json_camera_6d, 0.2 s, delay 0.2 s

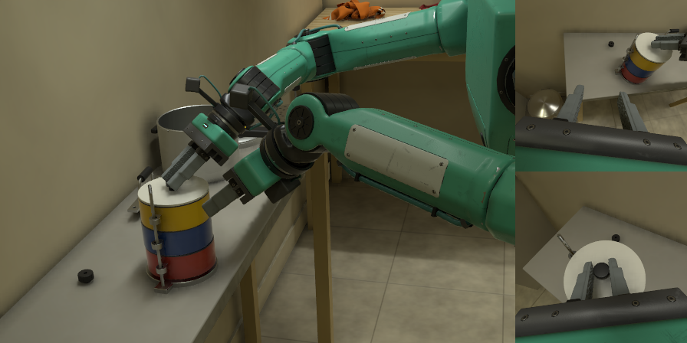R -148 13 1322, -68 73 -3, -40 -35 85, 22. L -44 36 1041, -59 45 66, 55 -38 75, 50. Base. Camera 704, -7 -92 -39
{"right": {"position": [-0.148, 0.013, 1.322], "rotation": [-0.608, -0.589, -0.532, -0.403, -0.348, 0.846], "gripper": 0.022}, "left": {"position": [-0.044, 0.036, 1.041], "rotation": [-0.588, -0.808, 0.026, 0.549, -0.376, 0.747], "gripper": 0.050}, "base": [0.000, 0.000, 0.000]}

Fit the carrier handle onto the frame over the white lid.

{"right": {"position": [-0.143, -0.016, 1.314], "rotation": [-0.608, -0.588, -0.533, -0.404, -0.349, 0.846], "gripper": 0.047}, "left": {"position": [-0.068, 0.011, 1.107], "rotation": [-0.507, -0.847, 0.163, 0.643, -0.245, 0.725], "gripper": 0.047}, "base": [0.000, 0.000, 0.000]}
